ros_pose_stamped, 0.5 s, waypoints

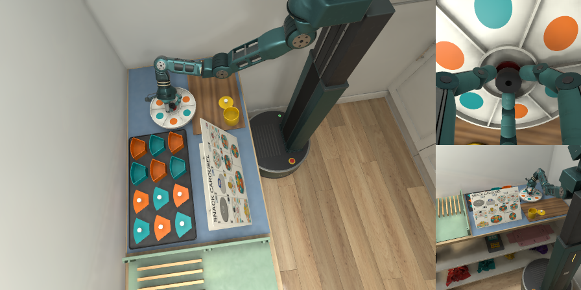R 643 -17 57, 0 -1 -100, -23 -97 1, 33, tips 0 -26 152, 22 12 152, -21 12 153. Base. Camera 434 668 1117, 1 -37 -93, -99 14 -6
pose: {position: {x: 0.6434, y: -0.0171, z: 0.0566}, orientation: {x: 0.993, y: -0.118, z: -0.001, w: 0.005}}
gripper: {position: 0.0332}
thumb: {thumb_x: 0.0000, thumb_y: -0.0255, thumb_z: 0.1521}
index: {index_x: 0.0216, index_y: 0.0125, index_z: 0.1517}
middle: {middle_x: -0.0210, middle_y: 0.0121, middle_z: 0.1527}
base: {forward: 0.0000, left: 0.0000, turn_left: 0.000}

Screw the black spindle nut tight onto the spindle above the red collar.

pose: {position: {x: 0.6438, y: -0.0178, z: 0.0568}, orientation: {x: 1.000, y: -0.013, z: 0.000, w: 0.001}}
gripper: {position: 0.0131}
thumb: {thumb_x: 0.0000, thumb_y: -0.0138, thumb_z: 0.1490}
index: {index_x: 0.0106, index_y: 0.0060, index_z: 0.1473}
middle: {middle_x: -0.0080, middle_y: 0.0041, middle_z: 0.1471}
